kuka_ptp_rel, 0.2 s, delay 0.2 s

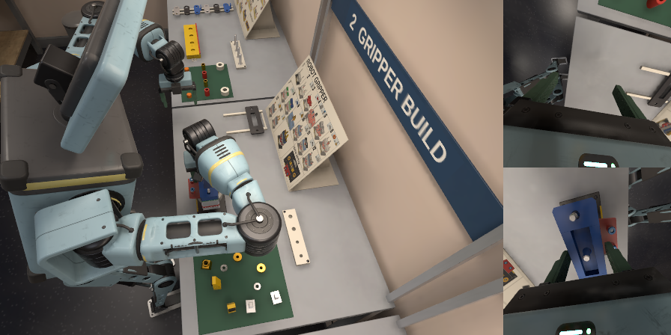R joints 110 25 -90 126 -92 90 25, 336 -53 122, 1 1 -100, -97 24 -1, 64. L joints 124 71 -103 133 -88 86 -43, 358 304 129, 0 0 -100, 97 -25 0, 102. Torso joints 451. Base. Camera 217 -607 971, 26 51 -82, 91 -41 3

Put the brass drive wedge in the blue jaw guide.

R: PTP_REL {A1 1.38, A2 0.08, A3 1.69, A4 0.08, A5 2.34, A6 1.09, A7 -0.25}
R: GRIP(63.8)
